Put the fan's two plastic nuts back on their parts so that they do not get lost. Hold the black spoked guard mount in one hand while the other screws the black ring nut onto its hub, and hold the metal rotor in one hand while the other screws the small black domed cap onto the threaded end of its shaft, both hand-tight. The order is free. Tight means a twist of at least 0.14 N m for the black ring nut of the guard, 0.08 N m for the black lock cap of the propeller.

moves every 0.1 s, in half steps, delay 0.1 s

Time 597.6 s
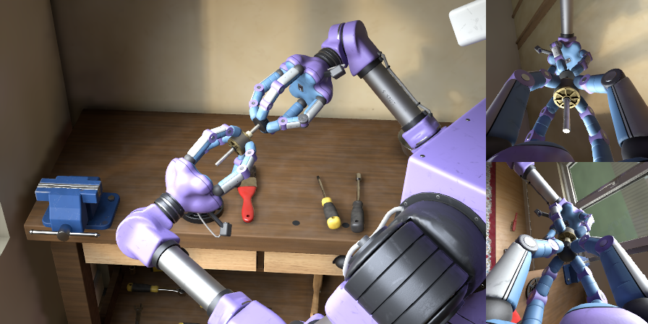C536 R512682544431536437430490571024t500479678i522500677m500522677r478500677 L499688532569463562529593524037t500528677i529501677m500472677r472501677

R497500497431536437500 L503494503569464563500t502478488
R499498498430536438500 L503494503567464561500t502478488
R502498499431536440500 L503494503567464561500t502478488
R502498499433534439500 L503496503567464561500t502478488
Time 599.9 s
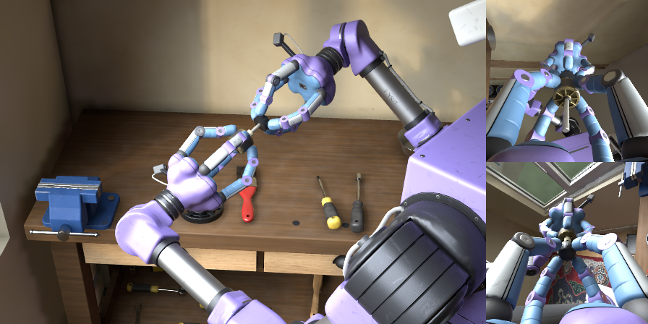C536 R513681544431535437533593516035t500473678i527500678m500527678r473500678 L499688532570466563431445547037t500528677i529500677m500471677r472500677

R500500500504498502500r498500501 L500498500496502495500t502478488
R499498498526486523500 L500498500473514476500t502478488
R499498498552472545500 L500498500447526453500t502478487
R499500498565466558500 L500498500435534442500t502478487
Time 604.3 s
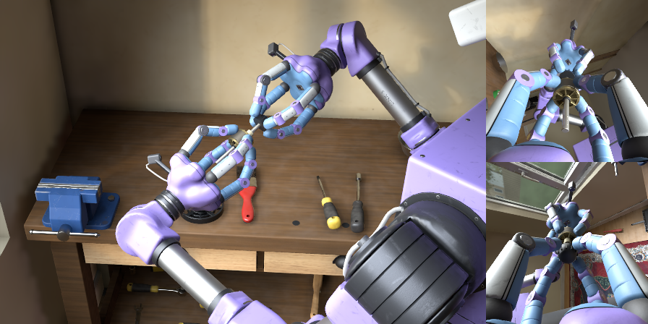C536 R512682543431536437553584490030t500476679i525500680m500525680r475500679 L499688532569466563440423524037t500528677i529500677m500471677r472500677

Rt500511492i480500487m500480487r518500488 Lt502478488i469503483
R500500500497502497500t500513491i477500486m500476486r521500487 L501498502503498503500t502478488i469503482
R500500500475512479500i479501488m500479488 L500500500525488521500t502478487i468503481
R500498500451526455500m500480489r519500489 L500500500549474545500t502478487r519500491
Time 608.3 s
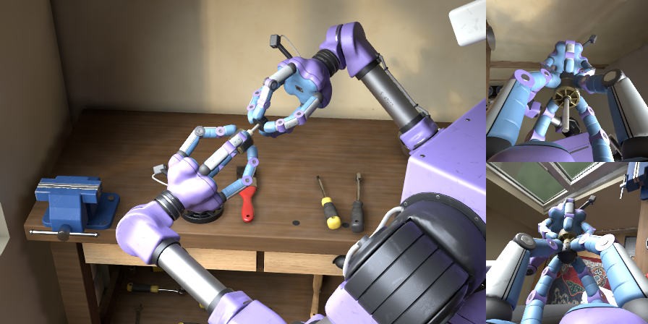C536 R511682543431536437530593520026t500477677i523499678m501523677r478500677 L500688532570465563431445546037t500528677i529500677m500471677r472500677

Rm501474484 Lt502478487
R500500500t500510494i482501490m501484491r516500491 Lt502478488i468503482
Rt500502499i496500498m500496498r504500498 Lt502478488
Rt500498500i501500500m500501500r499500500 Lt502478487i469503482
Rt500497500i503500500m500503500r497500500 Lt502478487
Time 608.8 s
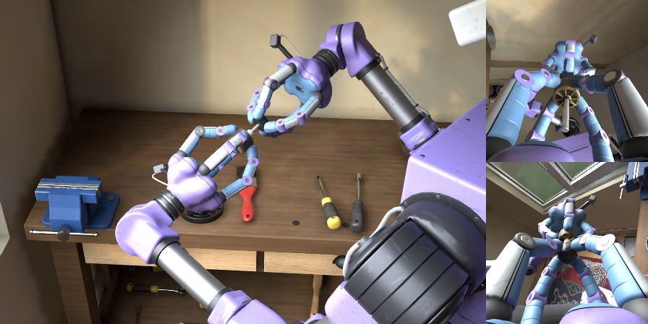C536 R511682543431536437530593520028t500476677i524500678m500524678r477500677 L499688532570465563431445547037t500528677i529501677m500472677r472500677

Rt500493500i507500500m500507500r493500500 Lt502478487
Rt500491501i510500500m500510500r490500500 Lt502478488r518501491
Ri508500501m500509501r492500501 Lt502478488
Rt500496501m500505501 Lt502478488
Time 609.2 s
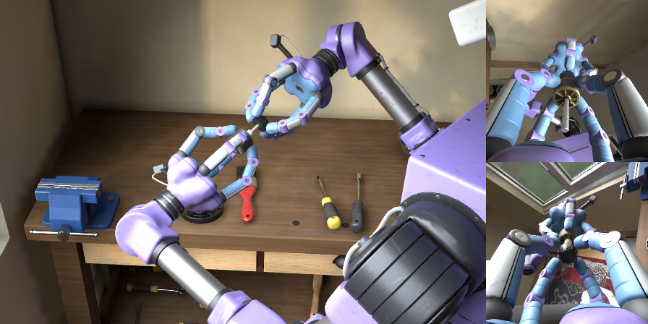C536 R511682543431536437530593520044t500468678i532500678m500531678r469500677 L499688532570466563431445547037t500528677i529501677m500471677r472500677

R500500500508496507500 L500498500491504492500t502478488
R500500500532484531500t500499501r499500501 L500498500468516469500t502478487
R500500500556472550500 L500498500444528450500t502478487
R500500500566466560500 L500500500434534440500t502478487
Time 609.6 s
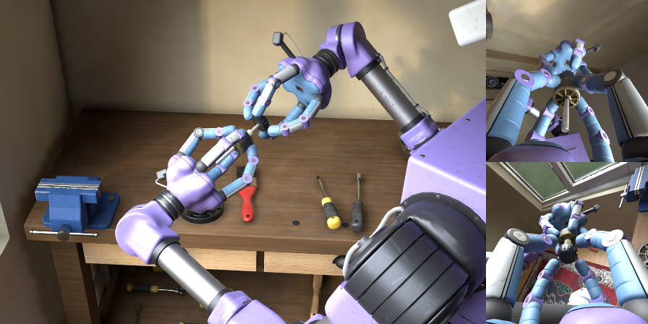C536 R511682543431535437515592536050t500465679i535500679m500535678r466500679 L499688532570465563428463559037t500528677i529501677m500472677r472500677

R500500500567464561500 L498498501433536439500t502478487
R500500500567464561500 L498500501435536439500t502478488
R500500500566466560500 L501498502434534440500t502479488
R500500500566466560500 L501500502433534439500t502479488
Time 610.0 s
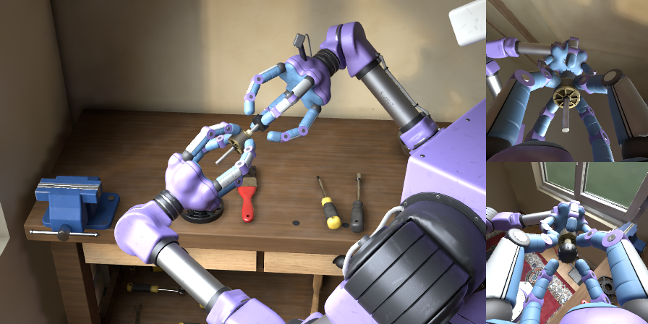C536 R511682543431536437465560572050t500465679i535500679m500535678r466500679 L499688532570464562445527579037t500528677i529501677m500472677r472500677

R502500499567464561500 L500498500433534439500t502479488
R500500500567464561500 L500500500433536439500t502479488
R500500500567466561500 L500500500434536440500t502479488
R500500500566466560500 L501500502434534440500t502479488
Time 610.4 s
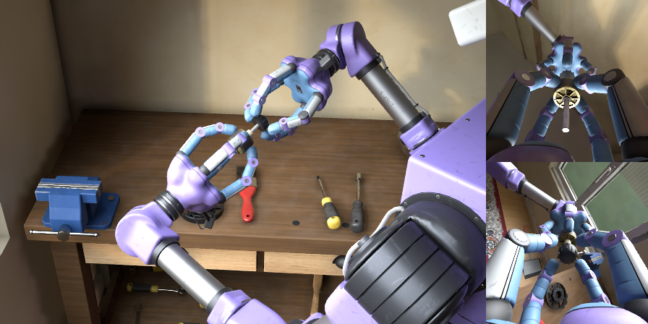C536 R511682543431536437432499573050t500465679i535500679m500535678r466500679 L499688532570464562488579560037t500528677i529501677m500472677r472501677

R500500500566464560500 L501498502433534439500t502479488
R500500500567464561500 L502498499433534439500t502478488m504527484
R500500500567466561500 L502500499433536439500t502478488
R500500500567466561500 L502500499434536437500t502478488i468503481
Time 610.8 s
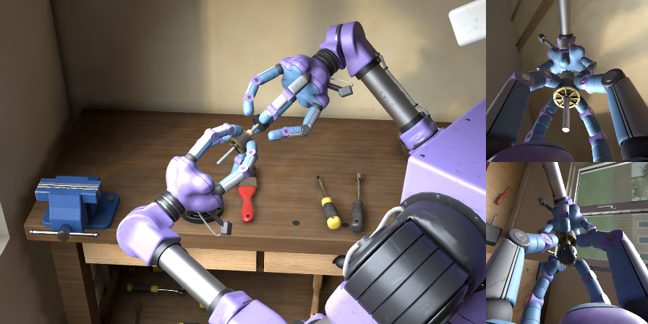C536 R511682543431536437432438539050t500465679i535500679m500535678r466500679 L499688532569463562537592513037t500529677i529501677m500472677r472501677

R500500500567466561500 L500500500434534437500t502478488
R500500500566464560500 L500500500434534440500t502478488
R502500499566464560500 L500498500434534440500t502478488
R500500500567466561500 L500498500433536439500t502478488
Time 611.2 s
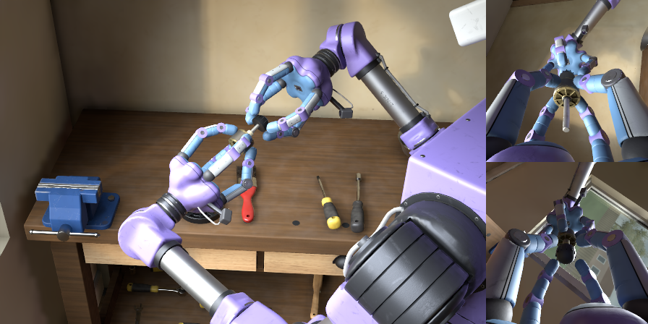C536 R511682543431536437464408487050t500465679i535500679m500535678r466500679 L499688532568463563569561461037t500529677i529501677m500472677r472501677

R500500500567466561500 L502498499433536439500t502478488m504527484
R500500500567466561500 L502498499434534437500t502478488
R500500500567466561500 L500498500434534437500t502478488i468503481
R502500499566466560500 L502498499434534440500t502478488
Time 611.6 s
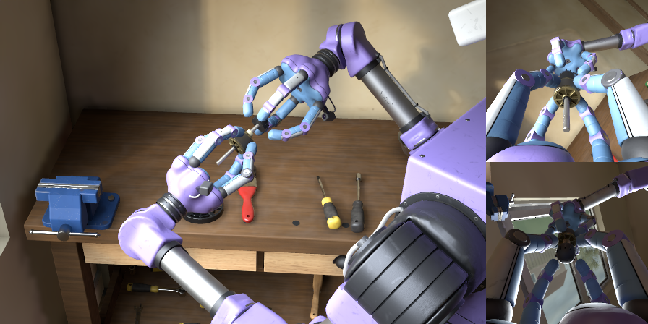C536 R511682543431536437514421440050t500465679i535500679m500535678r466500679 L499688532568463564568499427037t500528677i529501677m500472677r472501677

R500500500566466560500 L500498500434536440500t502478488
R500498500567464561500 L500498500433534439500t502478487
R500500500567464561500 L500498500433534439500t502477487
R500500500567466561500 L500498500433534439500t502477487
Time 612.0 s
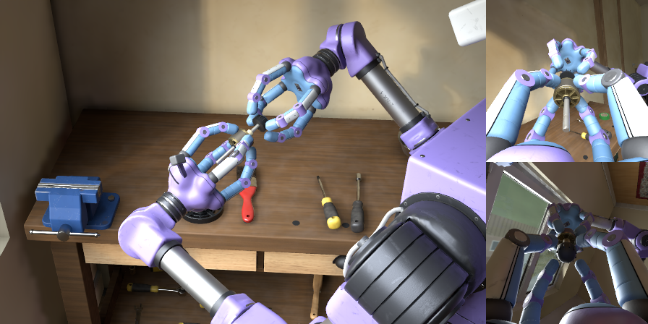C536 R511682543431536437557473422050t500465679i535500679m500535678r466500679 L500688532568465564535439429037t500528677i529501677m500472677r472501677

R500500500566466563500 L500498500434534437500t502478487
R500500500566466560500 L500498500434534437500t502478487
R500500500566466560500 L500498500434536440500t502477487
R500500500567466561500 L500498500434536440500t502478487
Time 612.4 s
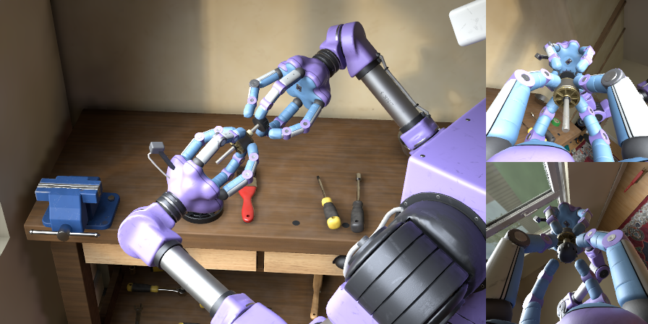C536 R511682543431536437572537442050t500465679i535500679m500535678r466500679 L499688532568465564485407466037t500528677i529501677m500472677r472501677

R500500500567464561500 L500498500433534439500t502478487
R502500499567464561500 L500500500433534439500t502478487i469503482
R500500500549474545500 L500498500451526455500t502478487
R500500500523488522500 L500498500477512478500t502478488
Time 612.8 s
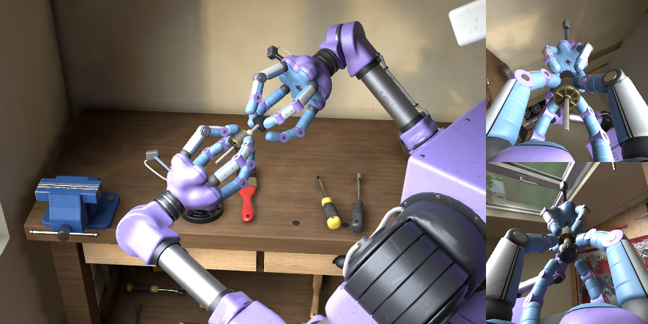C536 R511682543431536437554583489050t500465679i535500679m500535678r466500679 L499688532569466563444419518037t500528677i529501677m500472677r472501677

R500500500 Lt502478488
Lt502478488
Lt502478488
Rt500507500i493500500m500494500r507500500 Lt502478487
Rt500512500i488500500m500489500r512500500 Lt502478487
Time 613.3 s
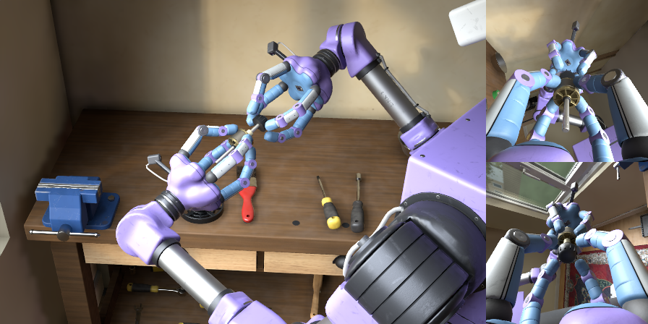C536 R511682543431536437550587495050t500465679i535500679m500535679r466500679 L499688532569465563440424524037t500528677i529501677m500472677r472501677

Rt500512500i488500500m500489500r512500500 Lt502477487
Rt500506500m500489500r506500500 Lt502478487
Rt500500499i499500500m500495500r503500500 Lt502478487
Rt500507496i490500495m500493496r509500495 L501498502t502478487
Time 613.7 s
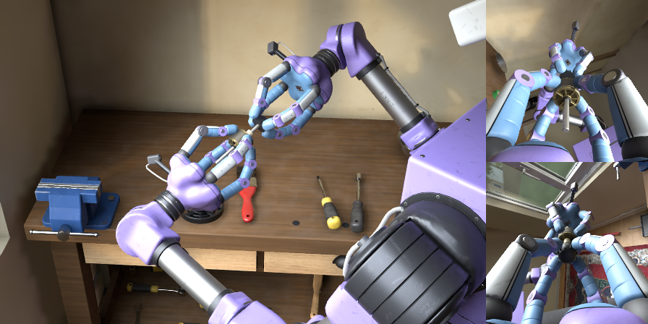C536 R511682543431536437550587495030t500475680i525500680m500525680r475500680 L499688532569465563440423524037t500528677i529501677m500472677r472500677

Rt500516492i478500488m500481489r522500488 Lt502478488
Rt500524487i467501480m500471481r532501480 Lt502478487
R500500500493504495500t500523487i466500479m500469480r533501479 L500498500505496506500t502478487
R500500500470516473500i467499479 L500498500530484527500t502478487i468504481
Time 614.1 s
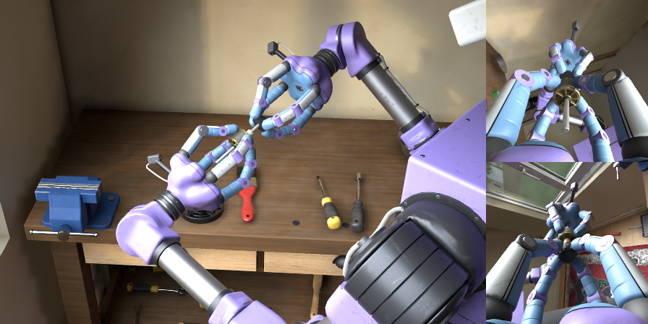C536 R511682543431536437550586494026t500478678i523501679m500524679r477500679 L499688532569465563440423523037t500528677i529500677m500472677r472500677

R500500500447528450500m501469480r532500479 L500500500554472549500t502478487
R500500500434534440500 L500500500565466558500t502478487
R502500499433534439500 L500500500567466561500t502478487
R502500499433534439500 L500500500567466561500t502478488
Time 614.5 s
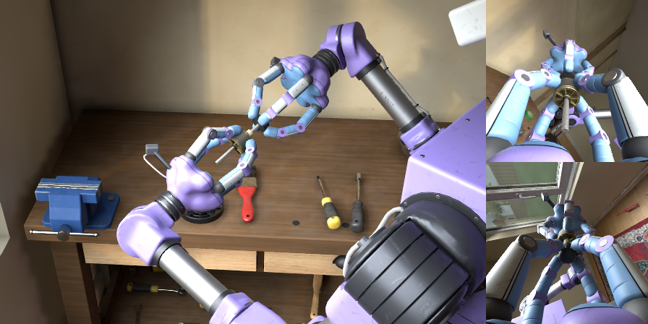C536 R511682543431535437570555454026t500478678i523500679m500523678r477499679 L500688532569465564470406481037t500528677i529501677m500472677r472500677

R500500500433534439500 L500500500567464561500t502478488
R500500500433534439500 L500500500567464561500t502479488i467504480
R502500499433534439500 L501500502567464561500t502479488
R500500500434534437500 L498500501567466561500t502479488i468504481
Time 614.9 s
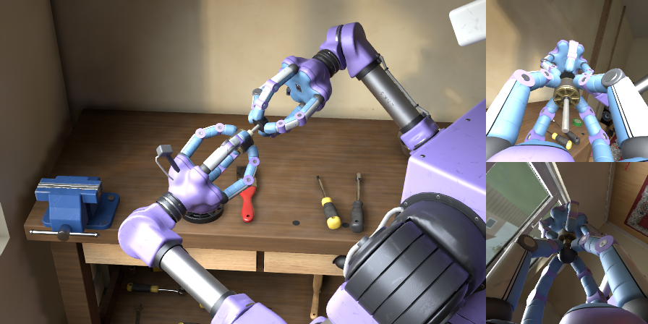C536 R511682543431535437565492424026t500478678i523500679m500523678r477499678 L500688532568464564521425437037t500528677i529501677m500472677r472501677

R502498499434534437500 L500500500566466560500t502479488r519500491
R499498498433534439500 L498498501566464560500t502479488
R502500499433536439500 L501500502567464561500t502479488
R502500499433536439500 L500500503566464563500t502479488
